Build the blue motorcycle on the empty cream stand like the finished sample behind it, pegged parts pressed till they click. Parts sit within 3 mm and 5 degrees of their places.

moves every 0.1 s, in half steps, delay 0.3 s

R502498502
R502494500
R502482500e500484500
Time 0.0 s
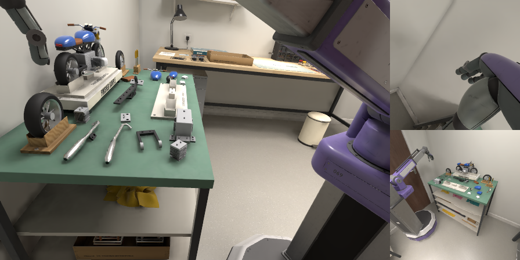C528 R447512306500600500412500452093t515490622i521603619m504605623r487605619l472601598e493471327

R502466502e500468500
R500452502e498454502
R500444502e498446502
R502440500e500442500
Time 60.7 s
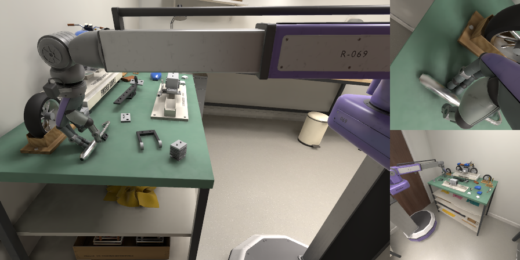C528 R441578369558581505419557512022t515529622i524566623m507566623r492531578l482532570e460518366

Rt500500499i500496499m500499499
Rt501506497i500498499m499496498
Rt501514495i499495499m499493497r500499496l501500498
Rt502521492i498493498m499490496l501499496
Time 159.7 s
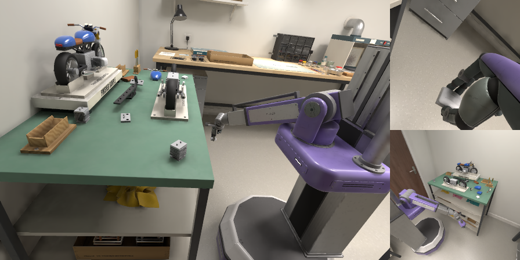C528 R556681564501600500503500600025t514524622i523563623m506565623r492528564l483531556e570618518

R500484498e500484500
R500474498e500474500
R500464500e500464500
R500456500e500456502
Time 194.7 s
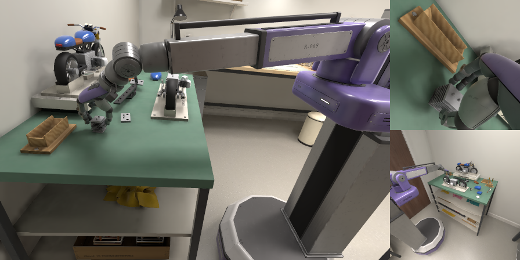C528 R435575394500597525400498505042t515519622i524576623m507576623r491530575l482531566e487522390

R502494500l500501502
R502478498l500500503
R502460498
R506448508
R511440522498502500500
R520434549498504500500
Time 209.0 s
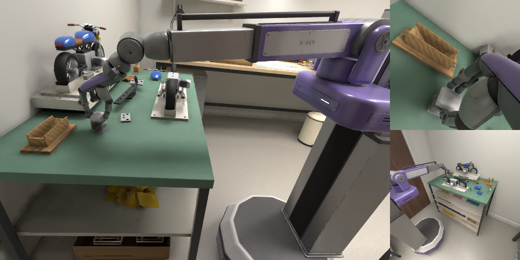C528 R434570394500600498400500508037t514518622i524569624m506571623r493529566l483530557e487516401

R502494502t500503500r500501503
R504480502r500501503l500502504
R510466504500498500500t500502500i500499500m500498500r500501503l500502504
R518460503500494500500t500504500i500496500m500496500
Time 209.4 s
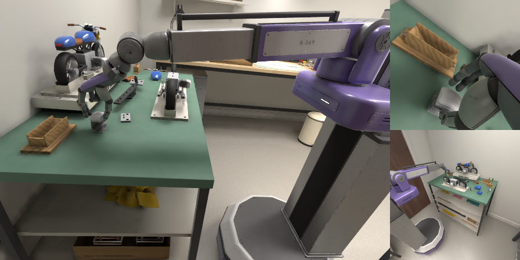C528 R434570394500600498400500508040t515519622i524574623m506574623r492530574l482531567e487516401

R526466505500490500500t500505499i500498500m500497499l500500501
R528488503500492500500t500501500i500501500m500499500l500500501
R526508501502494500500t500501500i500498500m500499500
R516518501t500504499m500497500r500500499l501500500
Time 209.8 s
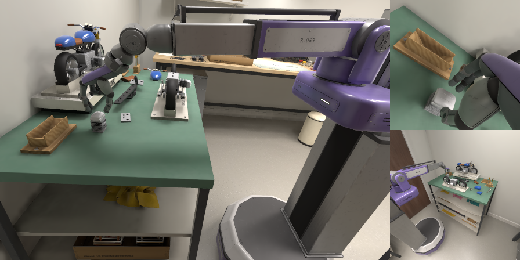C528 R436564395500600499400500505034t515523622i524572623m506572623r492531578l482532570e489512402

R508522502t500501500i500499500m500499500r499500500l500500501
R502522502
R502522502i500499500
R502528502i500499500
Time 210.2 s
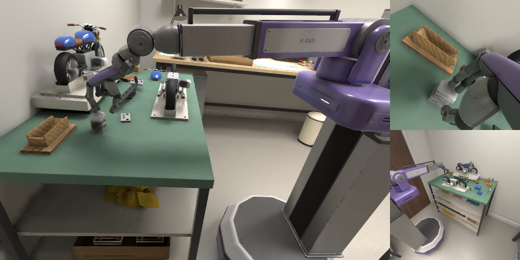C528 R441566395500600500400500501029t515526622i524570623m506569623r492531578l482532570e493512403

R502534502m500502502
Rm500503502r501500500
R502532502
hold
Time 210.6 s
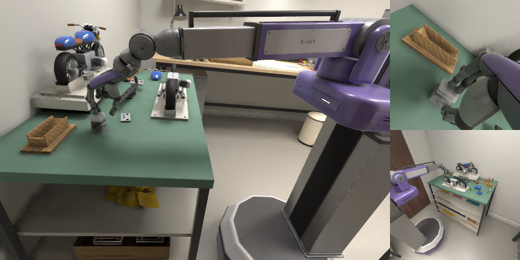C528 R440567395497600499400497501029t515525622i524570623m506568621r491531578l481532571e494514403

Rm500504503r500500499
Rm500505503
R502524502
R502508502m500506504
R502492502
R502476500m500506503
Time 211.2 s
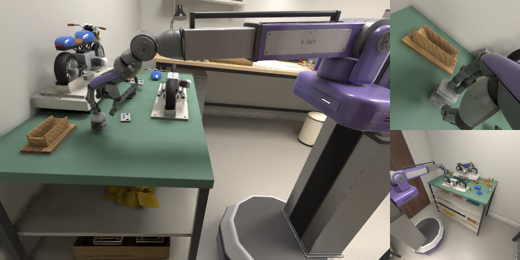C528 R440567395496600499400496501029t515525622i524570623m506568621r492532578l481532571e494515403

R506470500498506502500t500496500i500504500m500510502
R516474499494514510500t500493500i500507500m500506499
R522486499491522516500m500503498
R524494499487528521500
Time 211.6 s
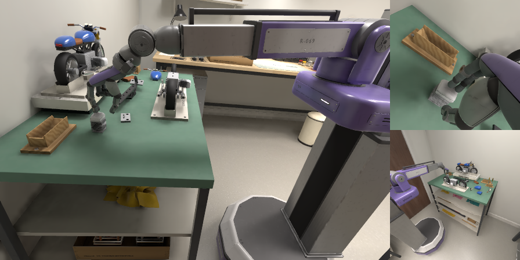C528 R441564395499600499400499502032t515525622i524570623m506574625r492532578l481532571e494512403

R524498499483532523500m500499499
R522500499481534523500
R520504501479536523500
R518506501477538523500
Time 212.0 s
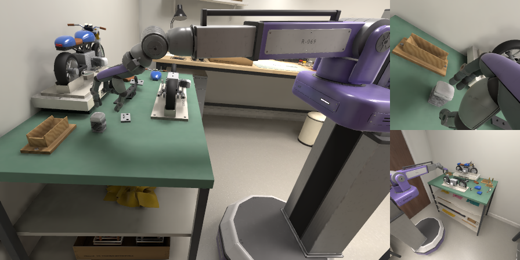C528 R444562394486599493403488519044t515519622i524577623m506578623r492532578l481532571e502512401

R518506499477540523500
R516508499475542523500
R516510499475544523500
R514512499475544523500
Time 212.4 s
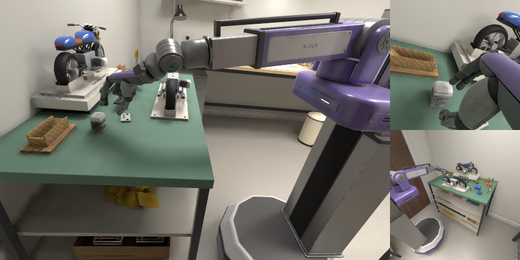C528 R447562394467593484414478546044t515518622i524577623m506577623r492532578l481532571e512518399

R514512499473546523500
R514514499471548525500
R514514497469552525500
R514518497469556525500
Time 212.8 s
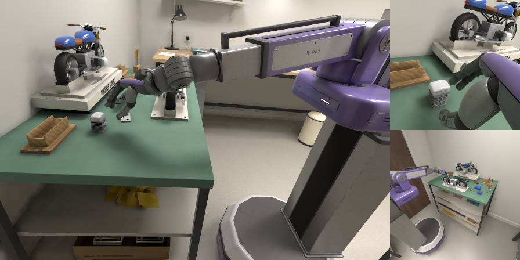C528 R450564393448583482436476573044t515518622i524577623m506577623r492532578l481532571e519524393

R512520496471554525500
R510522496473550525500
R508520498477542519500
R506512500483530513500
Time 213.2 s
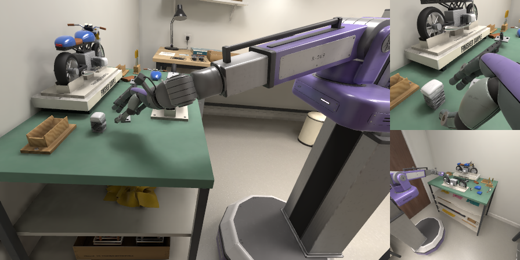C528 R452567393428569489472486595044t515518622i524577623m506577623r492532578l481532571e521531384

R504506502488518506500
R502502502496508502500
hold
R502498502500500500500
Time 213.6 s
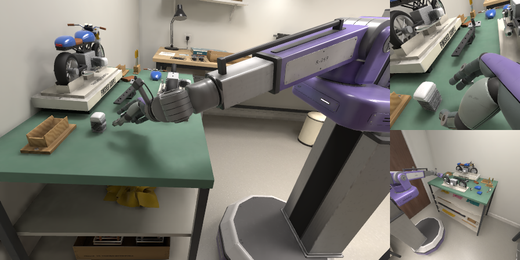C528 R453571392418558500499499600044t515518622i524577623m506577623r492532578l481532571e518537375

hold
R498500502
R476502507
R456506512
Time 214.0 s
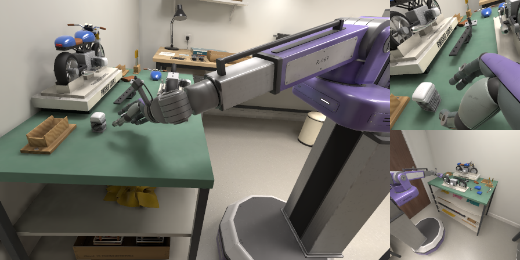C528 R453571392418558501501500600044t515518622i524577623m506577623r492532578l481532571e518537374

R447512514498500502500
R450516510
R460518506
R472516503t500502500i500499500m500497500
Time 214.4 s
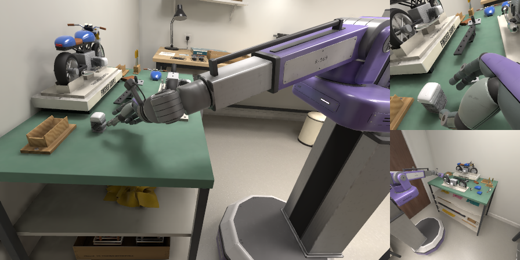C528 R447572394418558501501500600044t515518622i524577623m506577623r492532578l481532571e513538375

R484510503t500505500i500495500m500494500
R492504502
Rt500504500i500496500m500494500
Rt500504500i500496500m500494500
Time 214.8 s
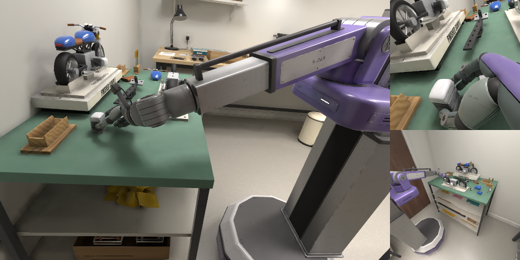C528 R439576394418557500501501600042t515519622i524576623m506576623r492532578l481532571e505542375

Rt500504500i500496500m500494500
Rt500499500i500496500m500499499
Rt500506499i500499500m500496499l501500499
Rt501517495i499494499m500491497r500499496l501500497
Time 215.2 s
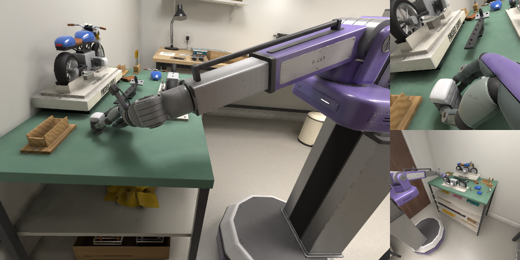C528 R438576394418557500501501600033t515523622i524571623m506570624r492532578l481532571e503543375

Rt503527490i498490497m499487495l502499496
Rt503528489i498488497m499486494r500499496
Rt503528490i499487497m499484494r500499496l502500496
Rr500499496l502500496
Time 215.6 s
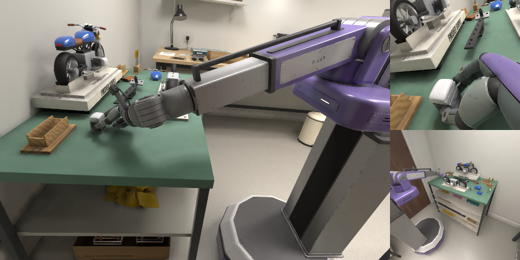C528 R438576394418557500501501600030t515524622i524569623m507568623r492531577l482532569e504542375

Rr500499496
Rr500499496l501499496
hold
R502488504r500499496l500499496
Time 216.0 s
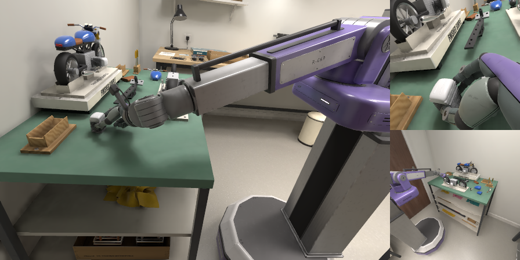C528 R438576394418557500501501600029t515524622i524568622m506568623r492530572l483531564e503543375

R502470506500500498500r500499496
R505452524500498488500
R510438550499498474500r500500496l501501498
R515434573500498462500
R520434593500498452500
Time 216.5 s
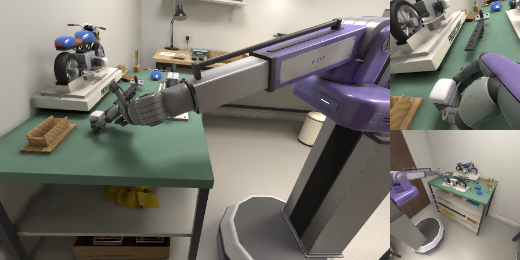C528 R438574395418557500501501600029t515524622i524568622m506568623r492529568l483530559e504540376

R524438605500498446500i498489498r500500497
R526446609500498444500
R528452609500496444500
R531458611500496442500
